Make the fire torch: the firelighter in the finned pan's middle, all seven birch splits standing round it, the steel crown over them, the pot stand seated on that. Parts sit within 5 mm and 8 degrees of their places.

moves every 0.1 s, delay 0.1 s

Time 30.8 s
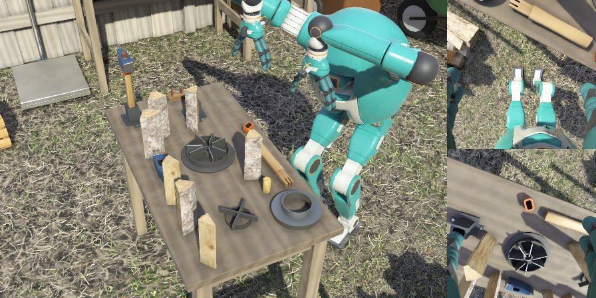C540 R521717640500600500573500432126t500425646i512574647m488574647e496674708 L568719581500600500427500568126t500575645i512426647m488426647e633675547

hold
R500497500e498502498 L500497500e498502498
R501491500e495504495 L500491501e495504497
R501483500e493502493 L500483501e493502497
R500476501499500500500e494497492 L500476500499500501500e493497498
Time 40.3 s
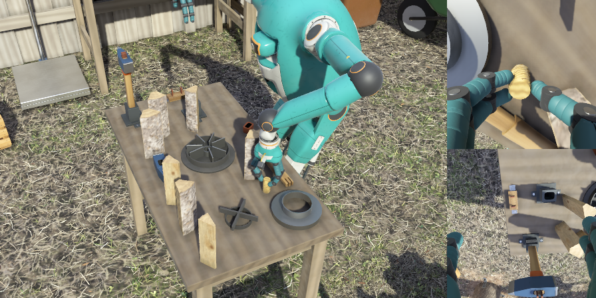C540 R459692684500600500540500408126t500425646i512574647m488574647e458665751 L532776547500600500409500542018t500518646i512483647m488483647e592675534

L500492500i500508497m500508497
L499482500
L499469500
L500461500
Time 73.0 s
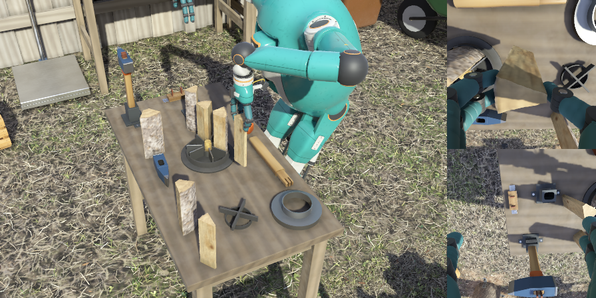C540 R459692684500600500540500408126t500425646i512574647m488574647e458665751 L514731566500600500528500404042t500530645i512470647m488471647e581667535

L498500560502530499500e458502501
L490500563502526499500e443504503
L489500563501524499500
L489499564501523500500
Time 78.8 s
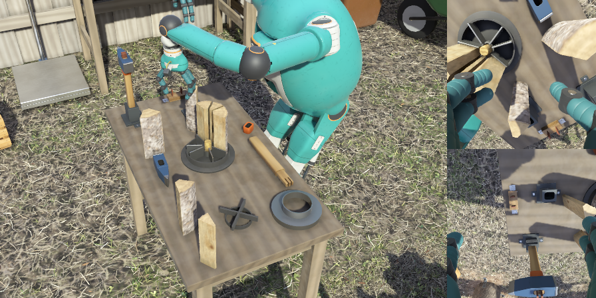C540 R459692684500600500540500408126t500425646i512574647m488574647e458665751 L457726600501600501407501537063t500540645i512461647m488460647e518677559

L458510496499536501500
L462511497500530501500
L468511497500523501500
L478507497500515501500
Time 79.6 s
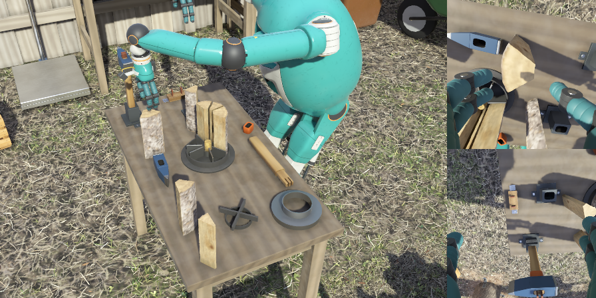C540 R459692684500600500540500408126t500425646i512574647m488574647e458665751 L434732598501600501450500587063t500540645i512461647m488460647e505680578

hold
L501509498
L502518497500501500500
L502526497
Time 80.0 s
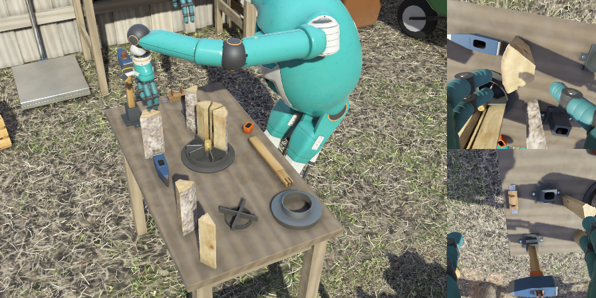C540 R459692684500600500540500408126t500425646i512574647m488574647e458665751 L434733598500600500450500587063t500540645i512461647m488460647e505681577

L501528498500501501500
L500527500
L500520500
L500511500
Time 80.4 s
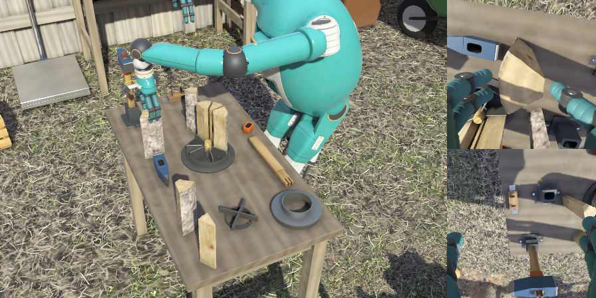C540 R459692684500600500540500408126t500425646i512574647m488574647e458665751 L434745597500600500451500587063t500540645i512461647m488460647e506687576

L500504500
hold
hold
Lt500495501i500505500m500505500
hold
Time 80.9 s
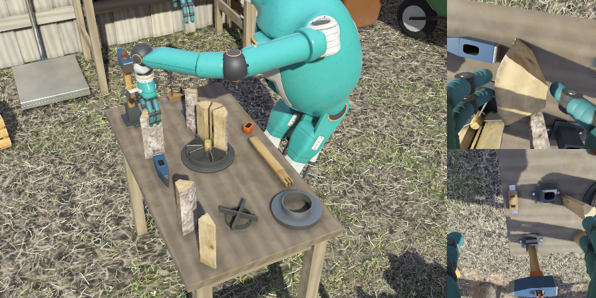C540 R459692684500600500540500408126t500425646i512574647m488574647e458665751 L434748597499600500451500587063t500540645i512461647m488460647e506688576

Li500505500m500505500
Lt500495500i500505500m500505500
Lt500495500i500505500m500505500
Lt500494500i500505500m500505500
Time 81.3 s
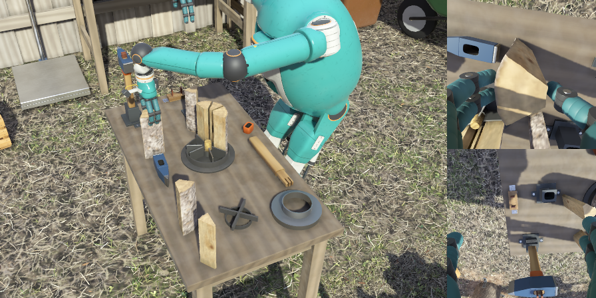C540 R459692684500600500540500408126t500425646i512574647m488574647e458665751 L434748597500600500451500587051t500534646i512466647m488466647e506688576

Lt500494500i500505500m500505500
Lt500499500i500501500m500501500
Lt500486496i500511497m500511497
Lt500473490i500522494m500521494
Lt500463483i500529490m500529490
hold
L500495500i500530490m500529490
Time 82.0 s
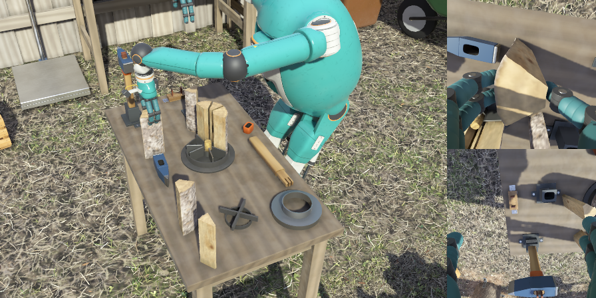C540 R459692684500600500540500408126t500425646i512574647m488574647e458665751 L434748597500600500451500587043t500529645i512469646m488470646e506688576

L500487500
L500473500
L500459500
L499456500
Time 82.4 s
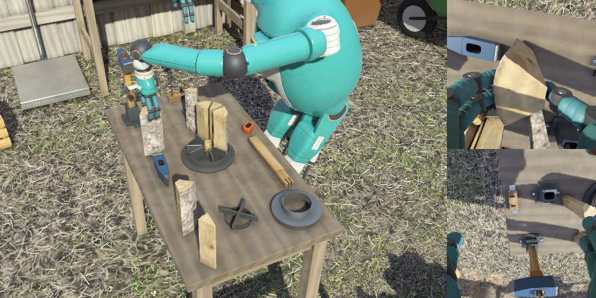C540 R459692684500600500540500408126t500425646i512574647m488574647e458665751 L434743597500600500451500587042t500529645i512469646m488470646e506685575

L500465500
L500479500
L500490500
hold
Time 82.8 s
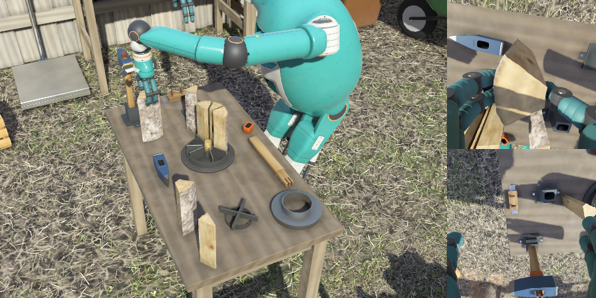C540 R459692684500600500540500408126t500425646i512574647m488574647e458665751 L434728597499600500451500587042t500529645i512469646m488470646e506678577

hold
hold
L509500495500506500500
L520501490500512500500
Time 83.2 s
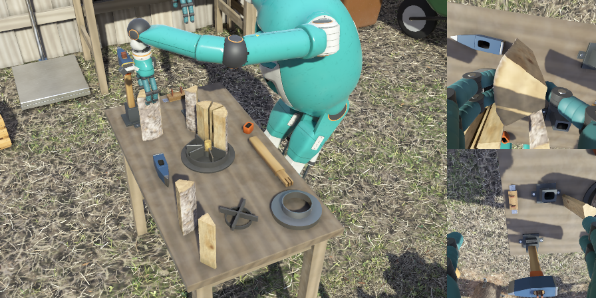C540 R459692684500600500540500408126t500425646i512574647m488574647e458665751 L434727597500600500451500587042t500529645i512469646m488470646e506677577

L535502482500519501500
L546503477500525501500
L552504473499528500500
L553504473499530500500
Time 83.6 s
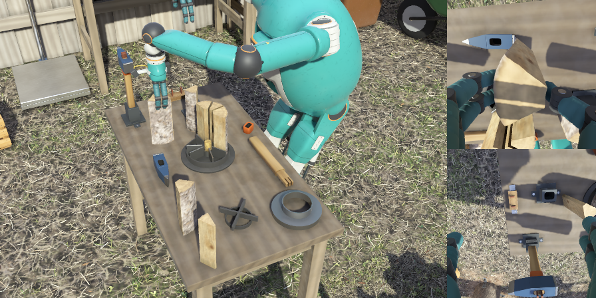C540 R459692684500600500540500408126t500425646i512574647m488574647e458665751 L447728590498600499476500597042t500529645i512469646m488470646e517678560

L552503473499530501500
L549503474499528500500
L539502480499522500500
L527502487499515500500
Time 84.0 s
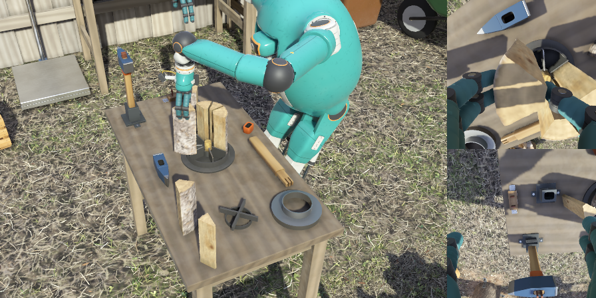C540 R459692684500600500540500408126t500425646i512574647m488574647e458665751 L470730578496600498519503598042t500529645i512469646m488470646e537679543

L513501494500508499500
L504499498500502499500
L500499500
hold
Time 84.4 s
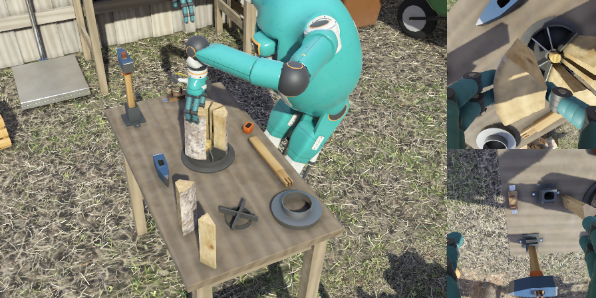C540 R459692684500600500540500408126t500425646i512574647m488574647e458665751 L477731575496600498533503594042t500529645i512469646m488470646e545678540

L500500501
L503502506500501499500
L505505511499501499500
L506509513e498500501
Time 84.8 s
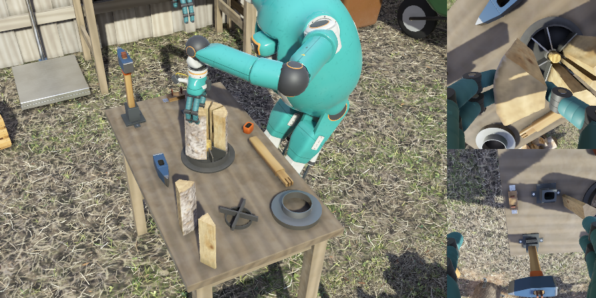C540 R459692684500600500540500408126t500425646i512574647m488574647e458665751 L477731576496600498533503594042t500529645i512469646m488470646e544678540

L505511512
L504511511
L503511510
L502508507
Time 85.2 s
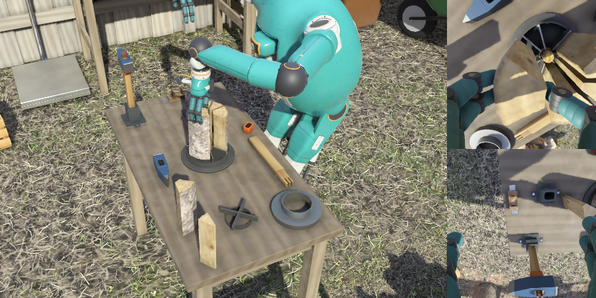C540 R459692684500600500540500408126t500425646i512574647m488574647e458665751 L479736581497600497534504594042t500529645i512469646m488470646e543680540

L502506505
L501507503
L501510502
L501512501
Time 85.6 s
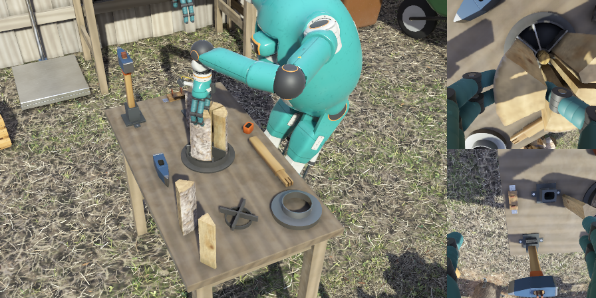C540 R459692684500600500540500408126t500425646i512574647m488574647e458665751 L480740583497600497534504594042t500529645i512469646m488470646e542681541

L500513500
L500511500
L500508500
L500504500
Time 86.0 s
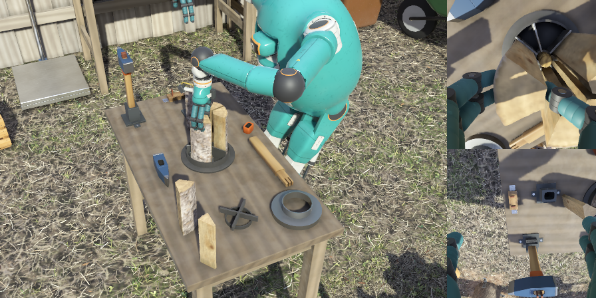C540 R459692684500600500540500408126t500425646i512574647m488574647e458665751 L480745583497600497534504594042t500529645i512469646m488470646e542684541

hold
hold
R504504508t500508500i500492500m500492500e506496511 Lt500482494i500516496m500516496
R509509518t500512500i500488500m500488500e513494524 Lt500501500i500501500m500501500
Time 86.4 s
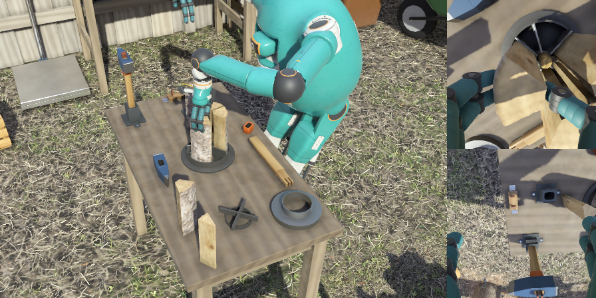C540 R460692684500600500540500408126t500425646i512574647m488574647e458665751 L480746583496600497534504594042t500528645i512469646m488470646e542685540

R514515530t500511500i500489500m500489500e521496537 Lt500502500i500499500m500499500
R517519537t500509499i500490499m500490499 L501499500t500502500i500497500m500497500
R516517533t500507500i500489500m500489500 L500489500t500502500i500496500m500496500
R511511522t500506500i500489500m500489500 L499474501t500508500i500492500m500492500
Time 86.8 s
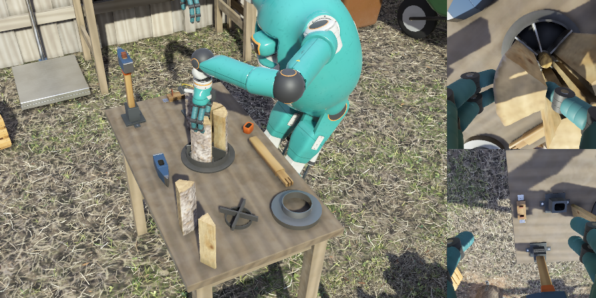C540 R466699697499600500540500408103t500439646i512559647m488559647e466663766 L480746583497600497534504594048t500532645i512466647m488467646e542684540

R506505511t500506500i500488500m500488500 L496456505t500509501i500492500
Rt500507500i500489500m500489500 L491445511500501500500i500495500
Rt500507500i500489500m500489500 L481451525501502499500i500499500m500498500
Rt500508500i500495500m500495500 L472465539501503498500i500501500e459483528
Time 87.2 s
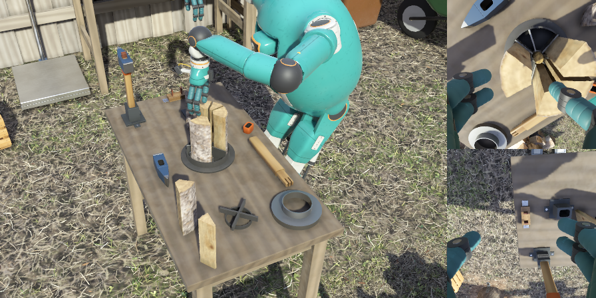C540 R468701701500600500540500408082t500446646i512546647m488546647e472663773 L478726587496600498535504594063t500540646i512459647m488460646e540677542

Rt500508500i500495500m500495500 L468482551501504498500
Rt500509500 L471495557501504499500
R500500500t500501500i500497500m500497500 L486506559500504499500
Rt500512499i500487499m500487499 L501512558501504499500
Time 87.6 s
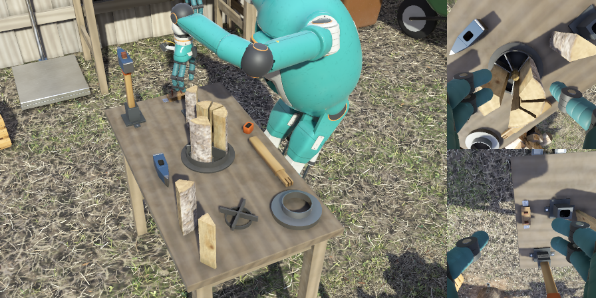C540 R468701701500600500540500408068t500456646i512540647m488540647e472663773 L466720609499600499540501592064t500541646i512460647m488460646e521673556

Rt500503500i500499500m500499500 L510518552501503500500
Rt500512499i500493499m500493499 L512523544501502500500
Rt500498500i500506500m500506500 L509523535
Rt500498500 L507518526501501500500
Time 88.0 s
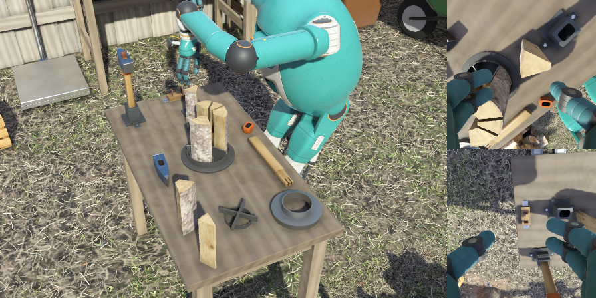C540 R468701701500600500540500408054t500463645i512534646m488534646e472663773 L469728630500600500544500590064t500541646i512460647m488460646e511677568

L504510514
hold
R500500500
hold
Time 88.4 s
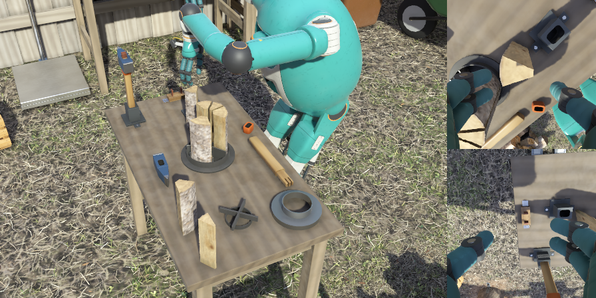C540 R468701701500600500540500408062t500460646i512539646m488539646e472663773 L471732636500600500544500590064t500541646i512460647m488460646e509679571

L500501500
L500509498
L500518496500501500500
L500525496
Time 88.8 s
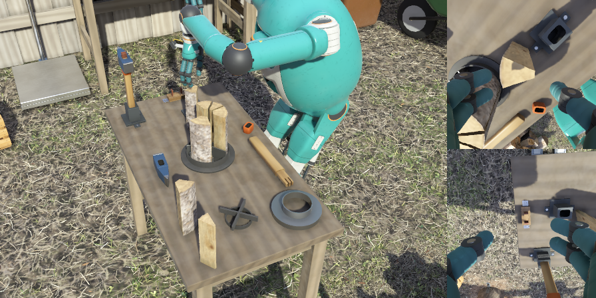C540 R468701701500600500540500408063t500460646i512539646m488539646e472663773 L471735635500600500544500590064t500541646i512460647m488460646e509680571

L500528497500501500500
L500526499
L500521500
L500512500
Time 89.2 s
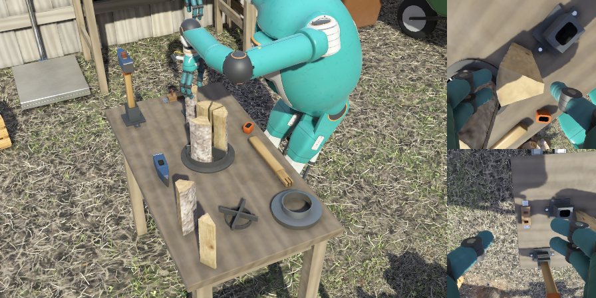C540 R468701701500600500540500408063t500460646i512539646m488539646e472663773 L471746634500600500545500589064t500541646i512460647m488460646e509687570

hold
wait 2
Lt500495500i500505500m500505500
hold
Lt500495500i500505500m500505500
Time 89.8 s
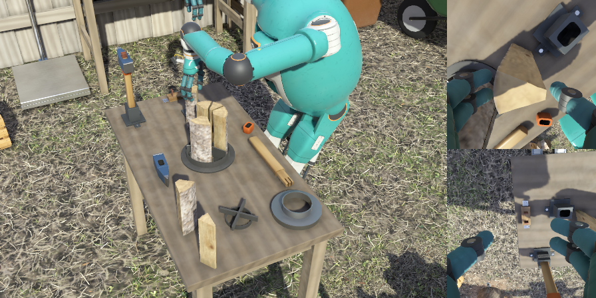C540 R468701701500600500540500408063t500460646i512539646m488539646e472663773 L471748634500600500545500589063t500540646i512461647m488461647e509688570

Lt500495500i500505500m500505500
Lt500495500i500505500m500505500
Lt500495500i500505500m500505500
Lt500495500i500505500m500505500
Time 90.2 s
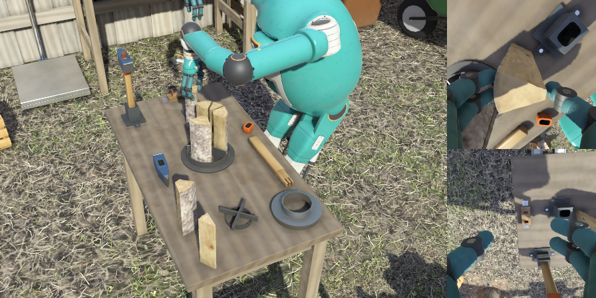C540 R468701701500600500540500408063t500460646i512539646m488539646e472663773 L471748634500600500545500589050t500534646i512467647m488467647e509688570

Lt500499500i500501500m500505500
Lt500492498i500505499m500505499
Lt500478493i500516496m500515496
Lt500466486i500526492m500524492
Lt500464484i500529491m500528491
